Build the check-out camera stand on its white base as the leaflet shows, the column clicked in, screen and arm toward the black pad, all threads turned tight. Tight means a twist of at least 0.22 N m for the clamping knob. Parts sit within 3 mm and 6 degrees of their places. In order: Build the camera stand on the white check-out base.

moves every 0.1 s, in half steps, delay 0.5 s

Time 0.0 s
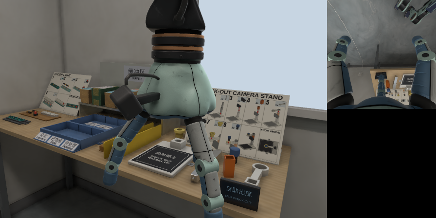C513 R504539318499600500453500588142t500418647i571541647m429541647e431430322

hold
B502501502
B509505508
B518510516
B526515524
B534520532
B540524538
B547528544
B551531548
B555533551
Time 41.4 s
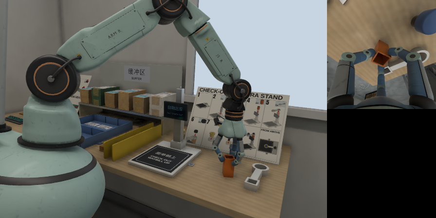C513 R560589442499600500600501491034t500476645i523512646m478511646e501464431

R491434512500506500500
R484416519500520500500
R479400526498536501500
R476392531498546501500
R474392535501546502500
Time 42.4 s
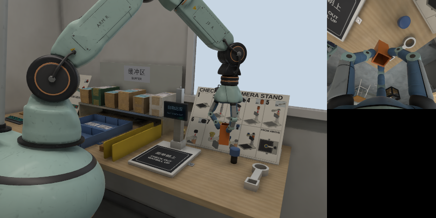C513 R554554449500600500591500459033t500476645i523512646m478511646e483445431

R455406559501500502500
R451416565
R444424572
R441442577
R437460583i487496495m514495494
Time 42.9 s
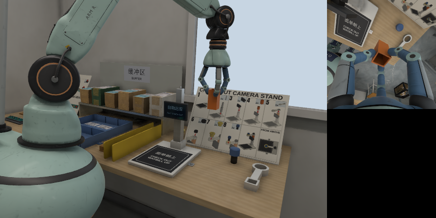C513 R544526462500600499586499449033t500476645i523512646m478511646e468436431

R437484580
R441506572
R458524554
R470532537
R484534519
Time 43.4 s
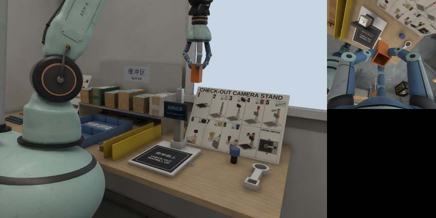C513 R529508482500600499586499449033t500476645i523512646m478511646e458432433

R495530506
R500520500
hold
hold
R501500502
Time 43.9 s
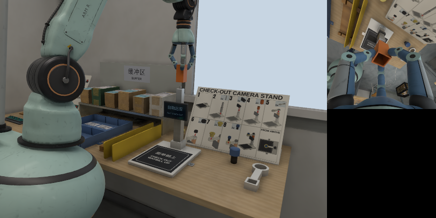C513 R518513495500600499586500449033t500476645i523512646m478511646e457433437

hold
R500500500
hold
R500504500t500506498m515496494
R502510499500498500500
R502512499502496499500
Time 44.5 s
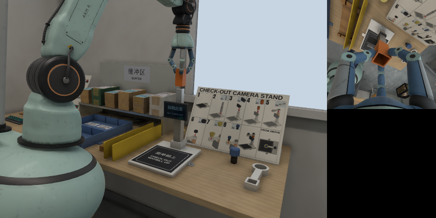C513 R518516496500600500586500449033t500476645i523512646m478511646e457434438

R500510497
R499508498
R500506500
R500508500
R500508500
R500508500
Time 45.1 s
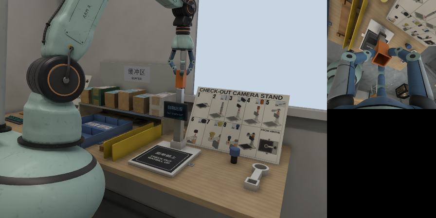C513 R519518495500600500587500450033t500476645i523512646m478512646e457433438

R500508500
R500510500
hold
hold
hold
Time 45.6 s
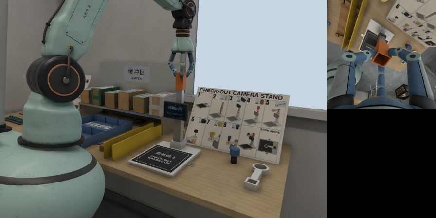C513 R518520495500600500587500450033t500476645i523512646m478512646e457434438

R500520500
R500542500
R501554502i486496495
R500556500
R500556500
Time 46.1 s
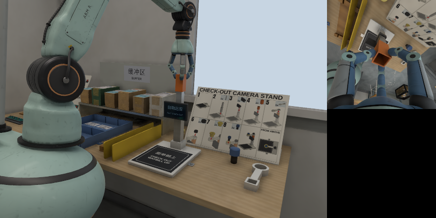C513 R518522495500600500587500450033t500476645i523512646m478512646e458434438

R500554500
R500546500
R500532500
R500516500
hold
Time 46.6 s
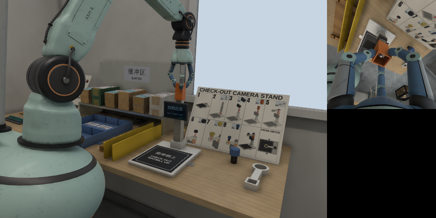C513 R518534495500600500587500450033t500476645i523512646m478512646e461436441

hold
R500504500t500504499i489497496m511497496
Rt500501500i496499499m504499499
Rt500499500i501501500m499500500
Rt500497500i503502500m497501500
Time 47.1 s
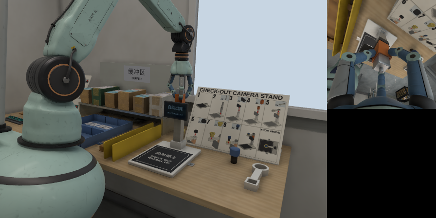C513 R518543495500600500587500450033t500477645i523513646m478512646e463438443

R500502500t500495500i504502500m496503500
Rt500493500i505504500m494505500
Rt500494501i503503501
Rt500496501
R501496502t500497501
R500478500m500500501
R500456500m499500501
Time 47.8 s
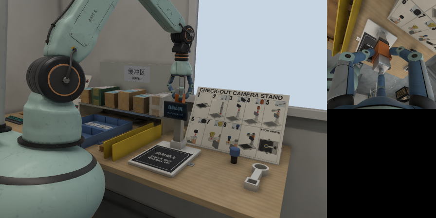C513 R518543495500600500587500450044t500471645i527515646m474515646e463438443

R500434497t500504499i495497498m504498499
R505418494t500500501i499499500m501500500
R516426481t500504499i495497498m506497498
R529446468t500499500i501500500m499500500
R548472451498500501500t500500501i501501501m500500501
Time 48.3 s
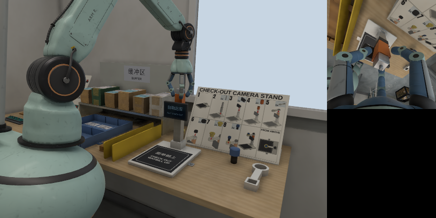C513 R518538495500600500587500450052t500466646i529517647m470517647e461437442

R563496437t500499501i502501501
R576522428
R579544423
R579560425
R575568431
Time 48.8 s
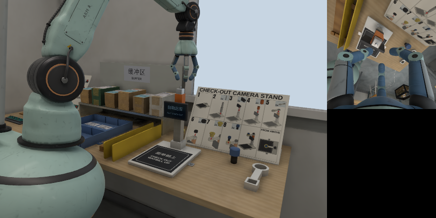C513 R525522488500600500587500450046t500468646i526515646m473516646e460434436

R574576432
R573578435
R570580440499502498500
R568584441
R567586442499504498500
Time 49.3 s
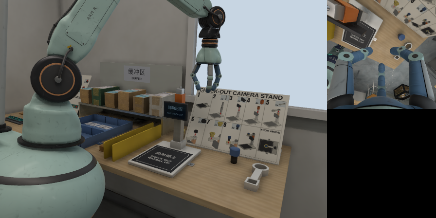C513 R546534468499600500587501450047t500468647i527516646m472516647e473439434

R565588443499506498500
R563592447499506498500
R563594450500506497500
R558590454500506497500
R550582460
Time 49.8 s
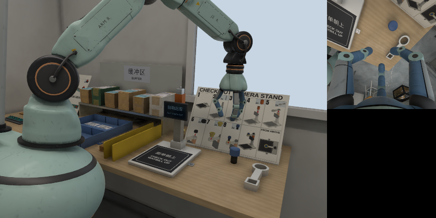C513 R565556451499600500586501449047t500468647i527516646m472516647e492453432

R540570470
R529558478
R514544489
R505534496
R500520500
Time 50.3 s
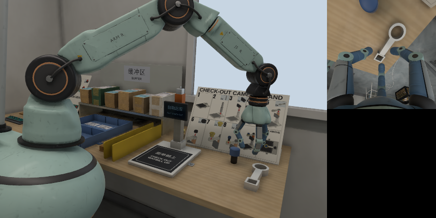C513 R581580437499600500583501444047t500468647i527516646m472516647e508472427

R501506502
hold
R500500500
hold
hold
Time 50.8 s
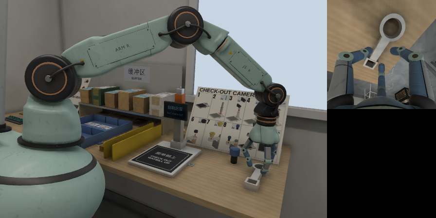C513 R585592434499600500583501444047t500468647i527516646m472516647e513481426

R500514500
R501526502
R500532503
R498530501t500507500i495497501m506496500
R500522500t500513500i490494501m511493500
R500514500t500513500i490494500m511493500
R500508500t500503499i496498498m504498498
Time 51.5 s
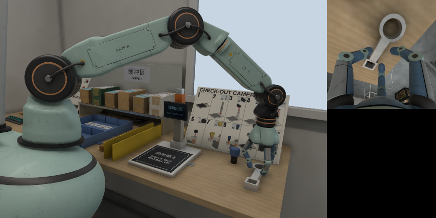C513 R585594434500600500583500444047t500468647i527516646m472516647e514483426

Rt500509494i490493493m511492493
R500506500t500517490i481487488m519487487
R500504500t500521489i479485487m521485486
Ri486486490m515485489
Rt500523489i492485493m508485493
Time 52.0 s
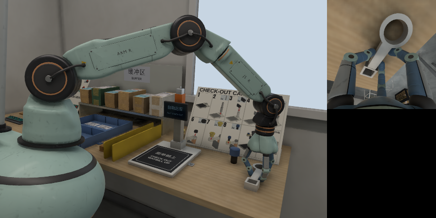C513 R585599435499600500583500444031t500476648i520513648m481512648e515486426

Rt500522490i495485494m505484494
Ri496484494m504483494
R500498500
R500482500t500522489i497483494m503482494
R498462501
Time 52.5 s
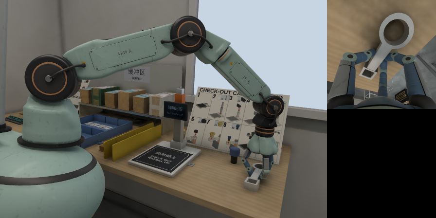C513 R585600435499600500583500444017t500477646i508511642m493511641e515487426

R494438505500496500500t500522490i488488491m512487491
R484420509500486500500
R474404515501470502500
R467396522501454502500
R465404524501442502500
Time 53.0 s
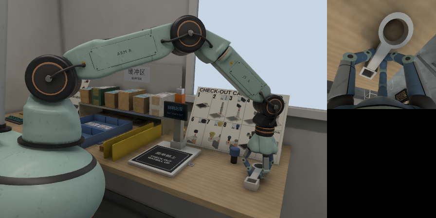C513 R585598435499600500583500444017t500476646i508510642m493510642e514484426

R467416520501436502500
R469422518501432502500
R470426520501432502500
R468430521501434504500i490487491m510486490
R467430522501434504500
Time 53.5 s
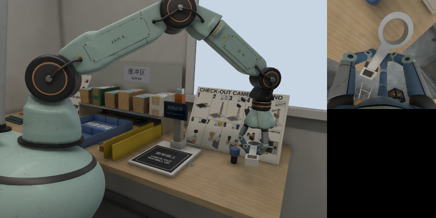C513 R579574439500600501595500469016t500476646i507510641m494511642e504465427

R462430523500434503500
R461430524500432503500
R461434524500434503500
R461436524501434504500
R458438527501434504500
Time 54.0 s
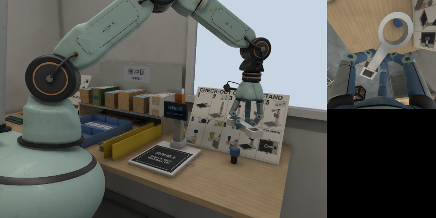C513 R570553444498600501595502531016t500476646i507510641m494510641e493453428

R456440531500436503500i491486492m509485491
R453440531497434502500
R451444532497434502500
R448448534500434503500
R445452534500434503500
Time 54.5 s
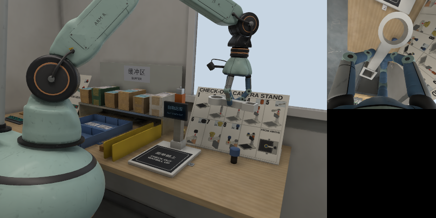C513 R559535451495600500558503582016t500476646i507510641m494510641e481443430

R442456536498434501500
R437462540500434500500
R434472539500434500500
R431482542500434503500
R426496545500434503500
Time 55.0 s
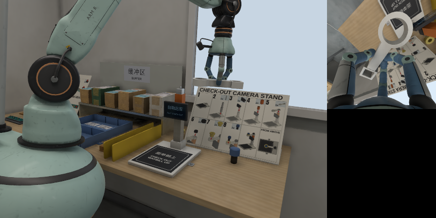C513 R544518460496600495492505600016t500476646i507510641m494510641e469436431

R422510549500436500500
R423528548500448500500
R430542543501462502500t500523489i492485492m508484491
R448548534501476502500
R467544522501488502500
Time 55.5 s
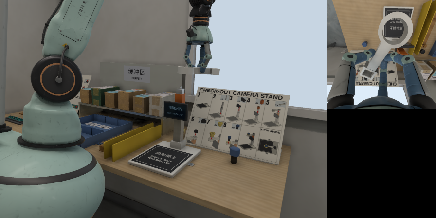C513 R528512471499600493439505579016t500476646i507510641m494510641e455430430

R483538510
R494530502
R500520500
hold
R500500500
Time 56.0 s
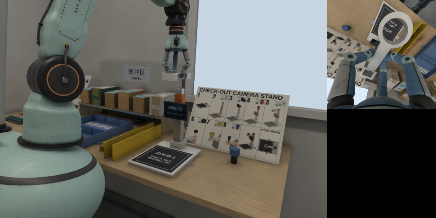C513 R510521482502600493414505550016t500476646i507510641m494510641e449429431

hold
hold
R500502500
R500506500498502497500
R498508501496504495500
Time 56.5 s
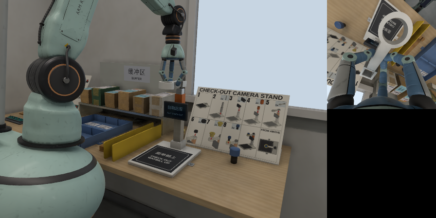C513 R509527482501600493413504550016t500476646i507510641m494510641e450429432

R497508502
R498508501499500498500
R500508500
R500508500
R500510500
R500510500i493485492m507483491
R500510500
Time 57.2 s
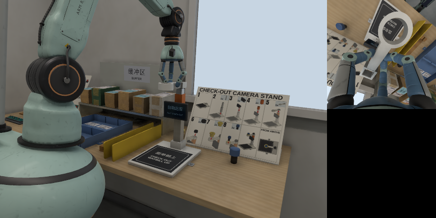C513 R508529483503600492414507551016t500476646i507510641m494510641e450430432

R500510500
R500510500
R500508500
R500508500
R500510500
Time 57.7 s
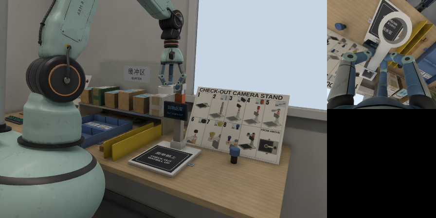C513 R508531483503600492414507551016t500476646i507510641m494510641e451430433

R500510500503500498500
R499510498508500494500
R500508497509500496500
R500504497506500498500
Ri494485493m506483492
